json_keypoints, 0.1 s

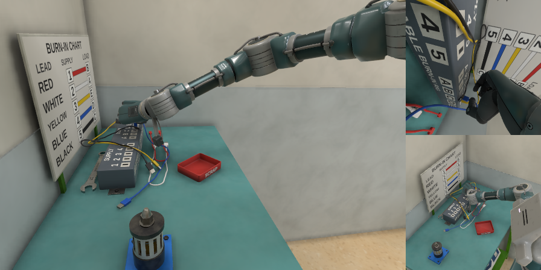R 614 -602 910, 1 -88 -48, 100 0 1, 7, tips 17 31 106, 18 63 108, 6 43 74, -10 41 66, -21 39 60. Base. Camera 516 203 1194, -18 -91 -39, -98 17 4
{"arm": {"points": [613.5, -497.2, 967.9, 600.8, -602.3, 909.9, 627.7, -602.2, 910.1], "thumb": [17.4, 31.2, 106.5], "index": [17.8, 62.8, 107.6], "middle": [6.4, 43.3, 74.2], "ring": [-10.0, 40.7, 65.6], "little": [-21.4, 39.2, 59.5]}, "base": [0.0, 0.0, 0.000]}

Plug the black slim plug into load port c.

{"arm": {"points": [613.8, -490.9, 971.8, 599.9, -596.1, 913.8, 629.5, -595.9, 913.9], "thumb": [17.4, 29.2, 106.5], "index": [17.8, 64.7, 107.6], "middle": [6.4, 43.5, 73.8], "ring": [-10.0, 40.8, 65.4], "little": [-20.8, 39.3, 59.6]}, "base": [0.0, -0.1, 0.000]}
